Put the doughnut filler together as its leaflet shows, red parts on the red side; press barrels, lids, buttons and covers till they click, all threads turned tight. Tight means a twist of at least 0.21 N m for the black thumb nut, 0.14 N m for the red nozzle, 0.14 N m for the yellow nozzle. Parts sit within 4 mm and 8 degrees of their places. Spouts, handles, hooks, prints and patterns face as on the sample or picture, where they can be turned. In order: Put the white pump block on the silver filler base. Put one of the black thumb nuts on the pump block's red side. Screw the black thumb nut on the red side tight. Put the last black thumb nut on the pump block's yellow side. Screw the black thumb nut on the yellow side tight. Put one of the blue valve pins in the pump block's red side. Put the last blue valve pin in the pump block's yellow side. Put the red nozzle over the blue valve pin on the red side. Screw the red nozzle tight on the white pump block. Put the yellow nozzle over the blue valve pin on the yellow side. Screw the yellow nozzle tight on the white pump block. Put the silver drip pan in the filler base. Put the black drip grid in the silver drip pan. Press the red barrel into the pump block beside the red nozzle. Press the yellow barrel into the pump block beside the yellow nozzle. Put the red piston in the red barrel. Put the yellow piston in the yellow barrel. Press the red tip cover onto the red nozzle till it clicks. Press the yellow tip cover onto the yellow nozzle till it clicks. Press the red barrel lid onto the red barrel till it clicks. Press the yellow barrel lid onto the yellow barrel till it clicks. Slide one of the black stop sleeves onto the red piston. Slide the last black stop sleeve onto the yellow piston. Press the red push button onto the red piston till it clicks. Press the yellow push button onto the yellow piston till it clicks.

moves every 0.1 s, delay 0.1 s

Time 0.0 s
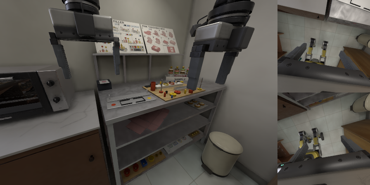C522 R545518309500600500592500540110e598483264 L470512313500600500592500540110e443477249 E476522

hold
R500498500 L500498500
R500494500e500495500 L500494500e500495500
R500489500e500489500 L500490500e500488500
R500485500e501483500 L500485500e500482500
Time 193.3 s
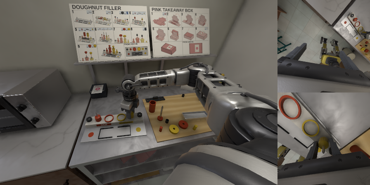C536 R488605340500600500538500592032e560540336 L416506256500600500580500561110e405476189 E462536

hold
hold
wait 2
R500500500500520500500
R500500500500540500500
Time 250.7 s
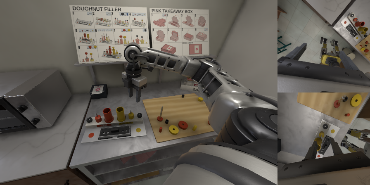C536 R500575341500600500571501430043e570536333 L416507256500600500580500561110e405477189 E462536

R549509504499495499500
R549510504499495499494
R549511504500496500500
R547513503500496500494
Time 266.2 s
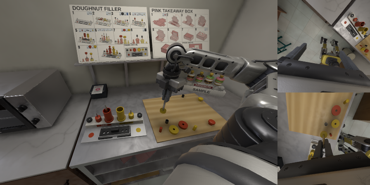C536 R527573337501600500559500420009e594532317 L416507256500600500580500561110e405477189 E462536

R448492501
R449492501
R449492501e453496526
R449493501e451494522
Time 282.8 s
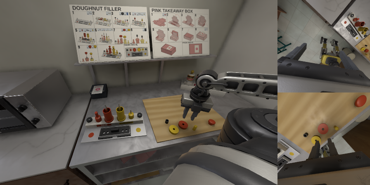C536 R567596326500600500593500464027e615525275 L416507256500600500580500561110e405477189 E462536

R534522498500504500500
R521524499500503500500
R510517499
R502508500
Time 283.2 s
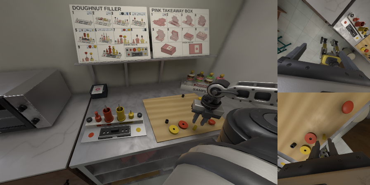C536 R578605325500600500592500460027e616525269 L416507256500600500580500561110e405477189 E462536

R500503500
hold
hold
hold
R499507500
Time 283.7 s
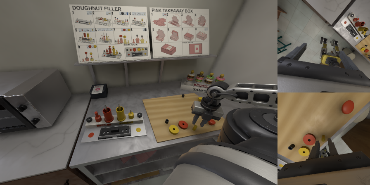C536 R578606325500600500592500460027e616525270 L416507256500600500580500561110e405477189 E462536

R499515500
R500519500
R500518501e500506507
R499513500
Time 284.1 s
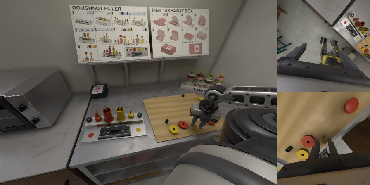C536 R578612325500600500592500460027e616526273 L416507256500600500580500561110e405477189 E462536

R499507500
hold
hold
R501500500500500500473
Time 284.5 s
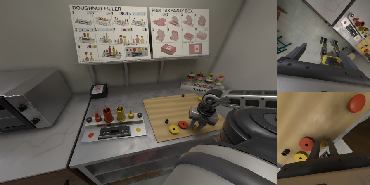C536 R577615325500600500592500460027e616526274 L416507256500600500580500561110e405477189 E462536

hold
hold
hold
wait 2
R496490500
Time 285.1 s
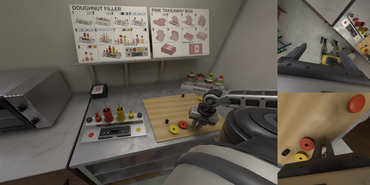C536 R578615325500600500592500460014e616526274 L416507256500600500580500561110e405477189 E462536

R491481501
R477479504
R464482506
R457484508
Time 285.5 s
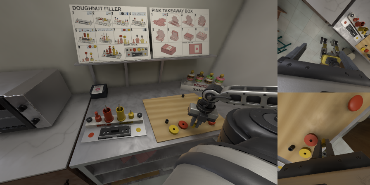C536 R570608327500600500592500460014e615526278 L416507256500600500580500561110e405477189 E462536

R454486508e491512537
R452487507
R451487508
R451487509
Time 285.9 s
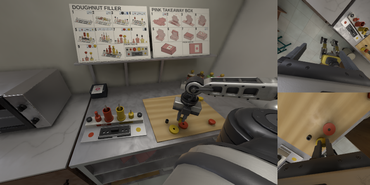C536 R550601330500600500592500460014e609530296 L416506256500600500580500561110e405476189 E462536

R451487508
R452487508
R452487508
R452488508e462502539
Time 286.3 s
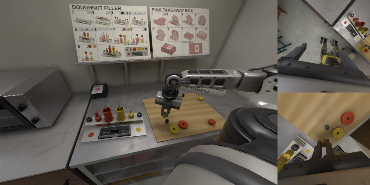C536 R529595334500600500592500460014e596534316 L416506256500600500580500561110e405476189 E462536

R453488508e460499535
R453488508e458498531
R453489508e457498527
R453489508
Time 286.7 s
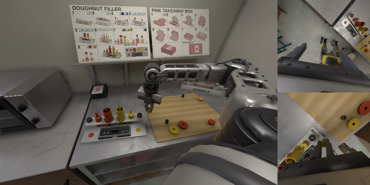C536 R508590337500600500592499460014e577534330 L416507256500600500580500561110e405477189 E462536

R455490507
R464494505
R474498504
R487503503
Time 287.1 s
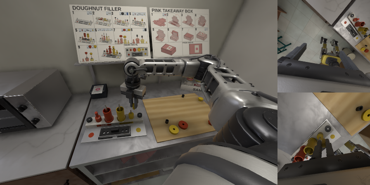C536 R490587340500600500592499460014e561533336 L416507256500600500580500561110e405477189 E462536

R496507501
R500507500
R501505500
R501503500
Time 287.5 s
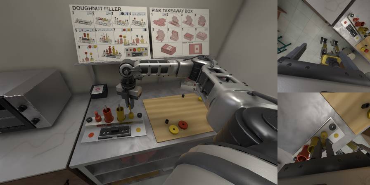C536 R488589340500600500592500460014e560534336 L416507256500600500580500561110e405477189 E462536

hold
hold
R500500500
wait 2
R500501500
R500502499
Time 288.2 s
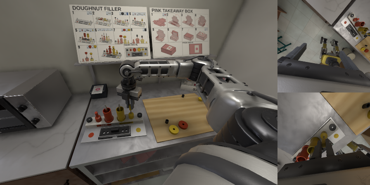C536 R488590340500600500592500460014e560534336 L416507256500600500580500561110e405477189 E462536

R500505499
R500509500
R500514500
R500517500
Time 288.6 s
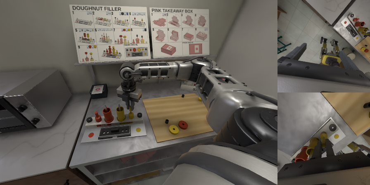C536 R488594340500600500592500460014e560536336 L416507256500600500580500561110e405477189 E462536

R500516500
R500514500
R500513500
R500515500
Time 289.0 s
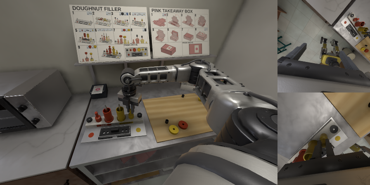C536 R488598341500600500592500460014e560538337 L416507256500600500580500561110e405477189 E462536

hold
R500516500
hold
hold
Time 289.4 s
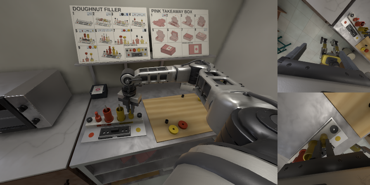C536 R488599341500600501592500460014e560538337 L416507256500600500580500561110e405477190 E462536

hold
R500508500
R500502500
R499499500
R499496500
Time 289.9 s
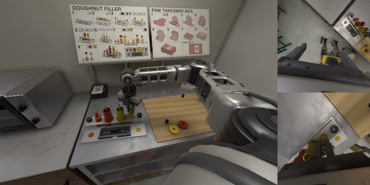C536 R489598340500600500592500460014e560538336 L416507256500600500580500561110e405477189 E462536

hold
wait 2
R499498500
R499499500500500500513
R499500500
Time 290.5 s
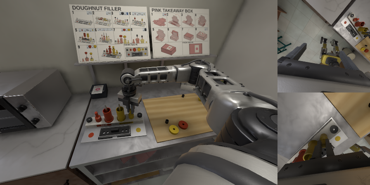C536 R488599340500600500592500460016e560538336 L416507256500600500580500561110e405476189 E462536

hold
hold
hold
hold
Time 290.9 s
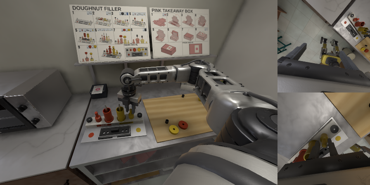C536 R488598340500600500592500460027e560538336 L416507256500600500580500561110e405477189 E462536

hold
R501490499
R503479499
R513473499
R524476498
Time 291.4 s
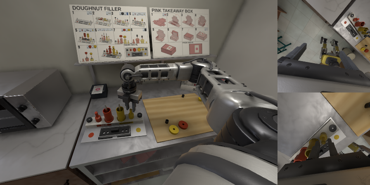C536 R491591340500600500592500460027e563535336 L416507256500600500580500561110e405477189 E462536

R533487497
R539498495500500500507
R544507495
R546513495500500500506
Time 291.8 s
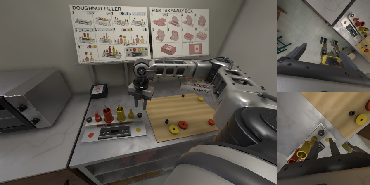C536 R507589338500600500592500460034e579534329 L416507256500600500580500561110e405477189 E462536

R549516495
R551516494499500500506
R551516494
R551516494500500499505
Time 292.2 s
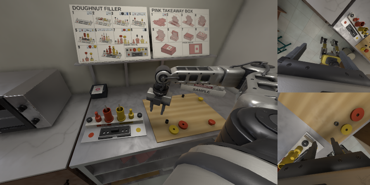C536 R529596336499600500592501460046e598533314 L416507256500600500580500561110e405477189 E462536

R551516495e532494458
R551516495500500500506e529496456
R550517494
R548518495500500500506
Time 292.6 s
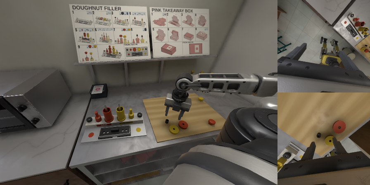C536 R551603333499600500592501460057e610531294 L416507256500600500580500561110e405477189 E462536

R539520496
R528519497
R514514498
R504507500
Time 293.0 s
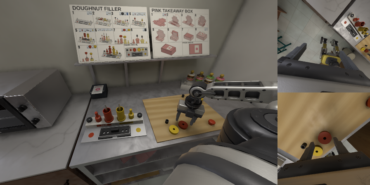C536 R564611332499600500592500460063e613528286 L416507256500600500580500561110e405477189 E462536

R500503500
R500501500500500499503
hold
hold
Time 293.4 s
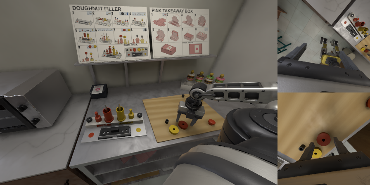C536 R564612332500600500592500460066e613528287 L416507256500600500580500561110e405477189 E462536

hold
hold
R500504500
R500509500
R500513500
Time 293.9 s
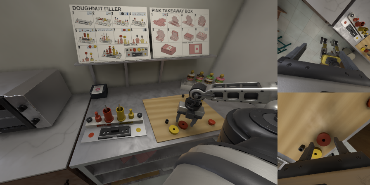C536 R564613332500600500592500460066e613528288 L416507256500600500580500561110e405477189 E462536

R500513500
R500510500
R500506500
hold
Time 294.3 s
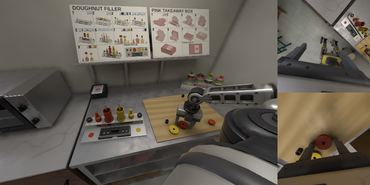C536 R564618332500600500592500460066e612529290 L416507256500600500580500561110e405477189 E462536

hold
R500500500500500500460
R500500500500500500460
R500500500500500500460
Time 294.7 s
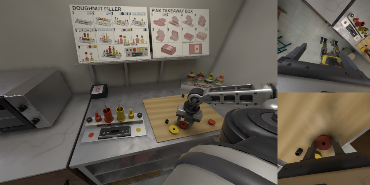C536 R564618332500600500592500460049e612529290 L416507256500600500580500561110e405477189 E462536

R500500500500500500490
R500500500500500500490
R500500500500500500490
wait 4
R498488500
R494476500500498500500e503501492
R482469501500496501500e500504499
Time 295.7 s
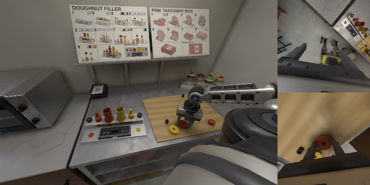C536 R563613332500600500592500461049e612529288 L416507256500600500580500561110e405477189 E462536

R470467502500495500500e496504512
R461470502500494500500e490506524
R457475502500493500500
R455478502500493500500
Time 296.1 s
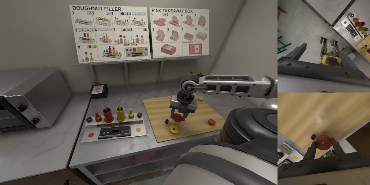C536 R547599332500600500595500470049e609531297 L416507256500600500580500561110e405476189 E462536

R453479502500494500500
R452481502500494500500
R452483502500494501500
R452484502500494501500
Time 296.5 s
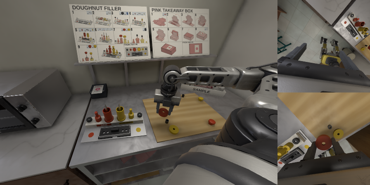C536 R527591333500600500598500479049e596533315 L416506256500600500580500561110e405476189 E462536

R451484502500494500500e459499537
R450484502500494500500e454496535
R449484502500494500500e452496531
R451485502500493500500e452497524
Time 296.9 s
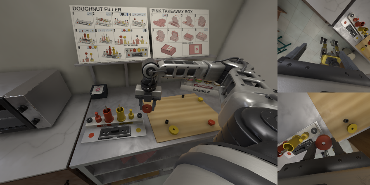C536 R505584334501600500599499488049e576533330 L416507256500600500579500561110e405477189 E462536

R452485502500493501500e453494519
R453486502500494501500
R454487502500494500500
R453488502500494500500
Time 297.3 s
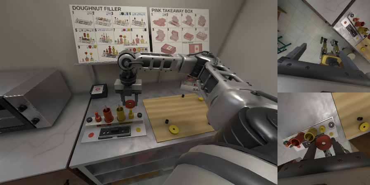C536 R484578335501600500600499498049e555530338 L416507256500600500580500561110e405477189 E462536

R453489502500494501500
R453491502501493501500
R455495502501494501500
R463502502500495500500
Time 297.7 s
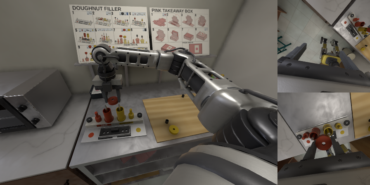C536 R463574336500600500600500508049e535528338 L416507256500600500580500561110e405477189 E462536

R474508502500496500500
R487510501
R497509500
R501508500
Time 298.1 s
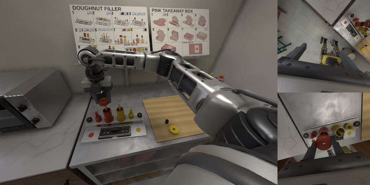C536 R456578336500600500599500511049e528530337 L416507256500600500580500561110e405477189 E462536

R501506500
hold
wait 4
R500501500
R501503501
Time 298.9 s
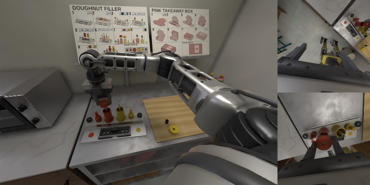C536 R456579336500600500599500511049e528530337 L416507256500600500580500561110e405477189 E462536

R501507501
R500511500
R500512499
R500511499
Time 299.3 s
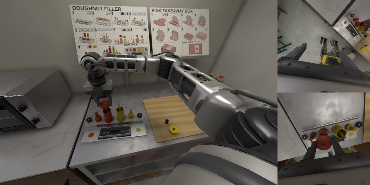C536 R457583337500600500599500511049e529532338 L416507256500600500580500561110e405477189 E462536

R500508500
R500506501
hold
R500501500
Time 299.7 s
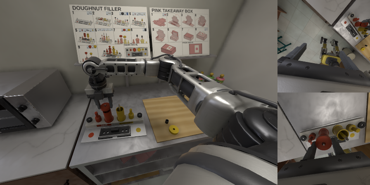C536 R457586337500600500599500511049e529534338 L416507256500600500580500561110e405477189 E462536

hold
hold
R500501500
R500503500
R500509500
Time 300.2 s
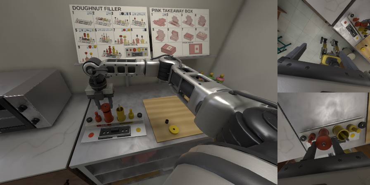C536 R457587337500600500599500511049e529534338 L416507256500600500580500561110e405477189 E462536

R500514500
R500515500
R500513500
R500512500
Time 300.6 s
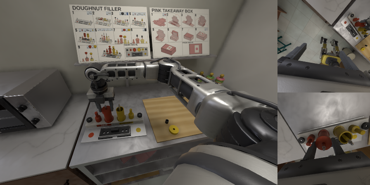C536 R457592337500600500599500511049e529537338 L416507256500600500580500561110e405477189 E462536

R500513500
R500514500
hold
hold
R500507500
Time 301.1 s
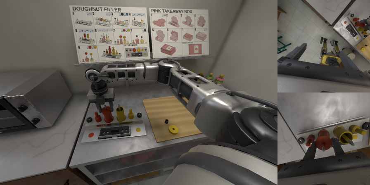C536 R456592337500600501599500511049e528537338 L416507256500600500580500561110e405477189 E462536

R500502500
R500499500
R500497500
R499496500
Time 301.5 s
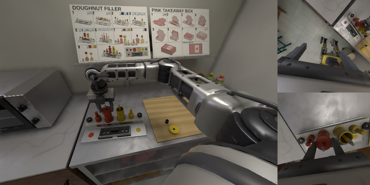C536 R457592336500600500599500511049e529537337 L416507256500600500580500561110e405477189 E462536

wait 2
R500498500
R500499500500500501513
R500500500
hold
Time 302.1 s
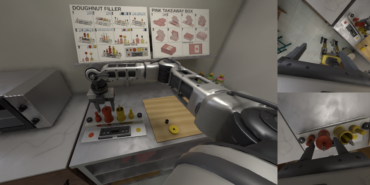C536 R456592337499600500599501511062e529537338 L416507256500600500580500561110e405477189 E462536

hold
hold
hold
R500490500
R501479500
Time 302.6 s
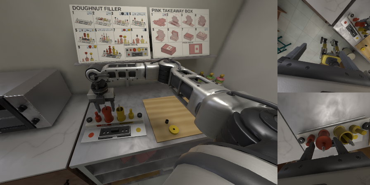C536 R457592336500600500599500511062e529536338 L416507256500600500580500561110e405477189 E462536

R506470499500502500500
R513467498500503499500
R523473497500503499500e519484502
R531483496500503500500
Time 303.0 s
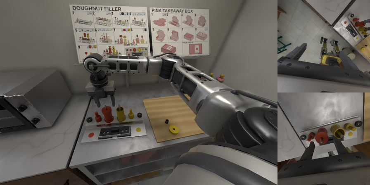C536 R461579336500600500600500508062e534529338 L416507256500600500580500561110e405477189 E462536

R537494495500503500500
R540502495500503500500
R544509494499503500500
R549513494499504500500
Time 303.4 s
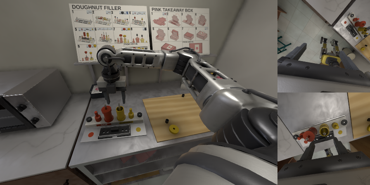C536 R477576334500600501600500504062e552529338 L416506256500600500580500561110e405476189 E462536

R551514493
R551513493500503499500
R549513494500504499500
R547513494500503500500
